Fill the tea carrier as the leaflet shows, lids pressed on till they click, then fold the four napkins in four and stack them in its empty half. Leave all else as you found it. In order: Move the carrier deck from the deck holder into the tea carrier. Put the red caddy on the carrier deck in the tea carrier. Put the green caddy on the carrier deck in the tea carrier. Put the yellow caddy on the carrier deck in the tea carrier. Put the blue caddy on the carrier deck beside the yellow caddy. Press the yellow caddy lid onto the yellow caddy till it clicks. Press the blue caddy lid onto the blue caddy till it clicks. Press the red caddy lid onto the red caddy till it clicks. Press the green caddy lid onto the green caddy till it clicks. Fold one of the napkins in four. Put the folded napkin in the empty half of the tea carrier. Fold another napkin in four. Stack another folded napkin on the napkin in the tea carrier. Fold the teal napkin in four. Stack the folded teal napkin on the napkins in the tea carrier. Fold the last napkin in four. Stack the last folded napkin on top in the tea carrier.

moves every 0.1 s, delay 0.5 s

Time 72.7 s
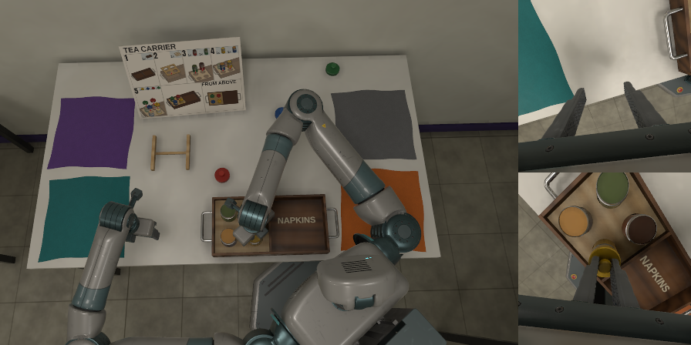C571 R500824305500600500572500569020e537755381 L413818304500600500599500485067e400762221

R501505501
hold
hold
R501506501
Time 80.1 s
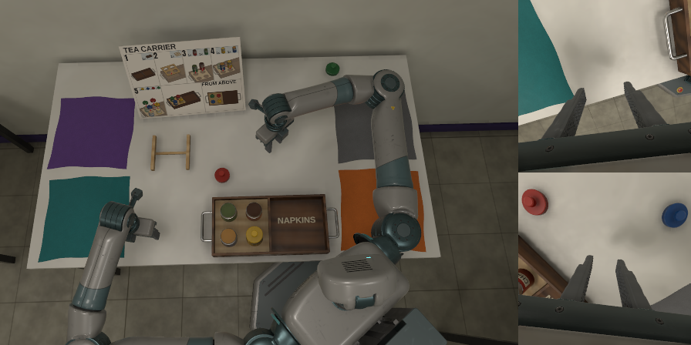C571 R518823385500600499572501570040e600764402 L413818304500600500599500485067e400762220

R514521560
R512525550
R508527532
R504526517
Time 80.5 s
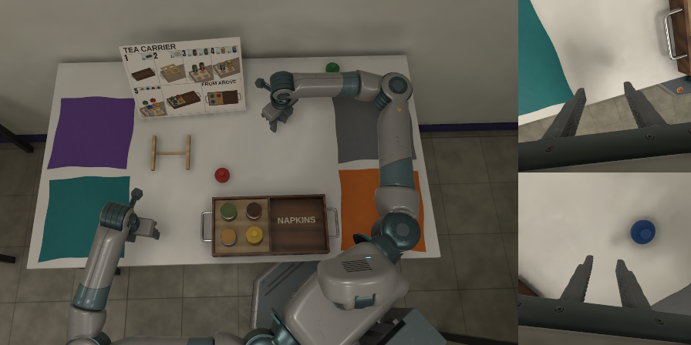C571 R523828407500600499572501570040e607768402 L413818304500600500599500485067e400762221

R501518506
R500509501
hold
hold
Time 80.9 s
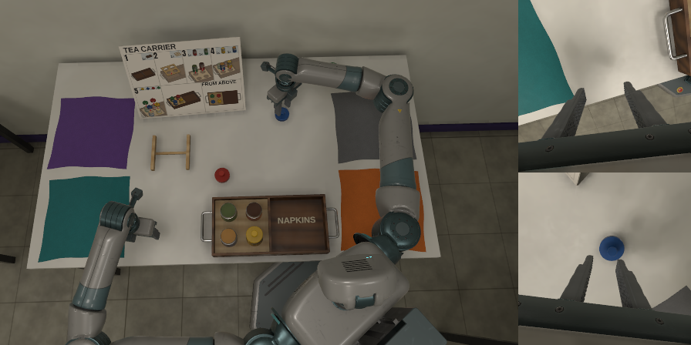C571 R528835426500600499572501570040e609770402 L413818304500600500599500485067e400762220

R501500499
hold
R501500499
R500504499
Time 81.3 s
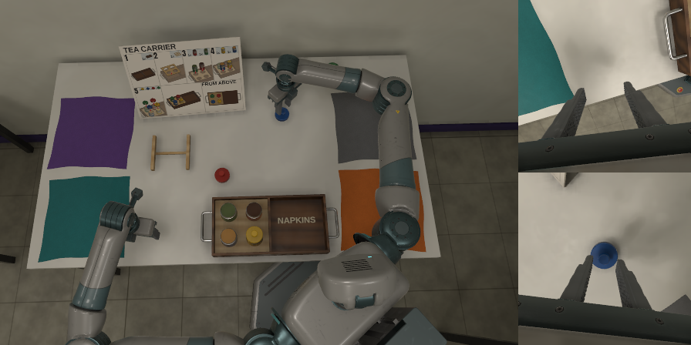C571 R528841429500600499572500570040e609773402 L413818304500600500599500485067e400762220

R500510499
R500516499
R501519498500500500497
R501519498
R501518498
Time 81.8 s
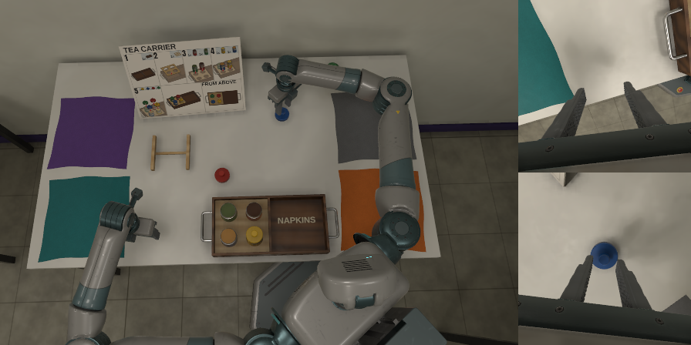C571 R528842429500600500572500570040e609774402 L413818304500600500599500485067e400762220

hold
hold
R501502499
hold
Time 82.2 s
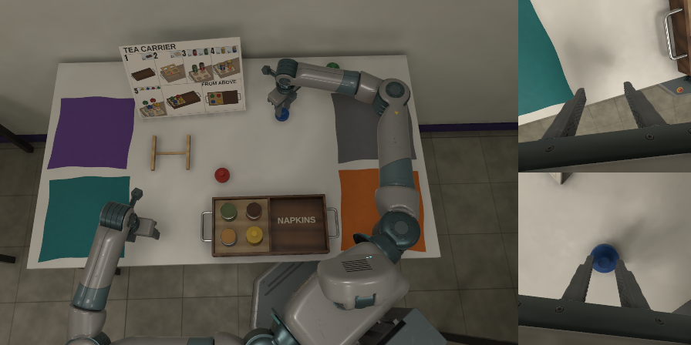C571 R528847429500600500572500569037e609776402 L413818304500600500599500485067e400762220

hold
hold
hold
R501500499500500500462
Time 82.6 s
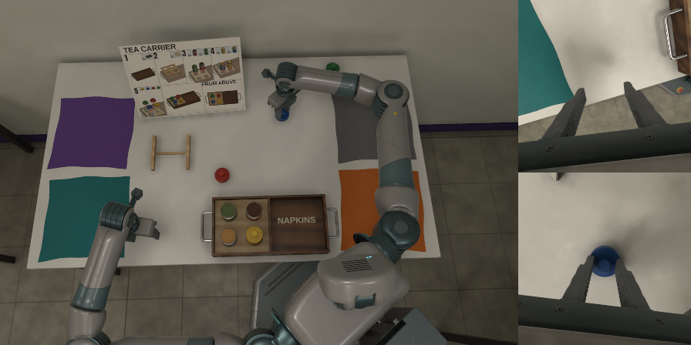C571 R528851429500600500572500570037e609778402 L413818304500600500599500485067e400762220

hold
R500500499
hold
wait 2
R500490499
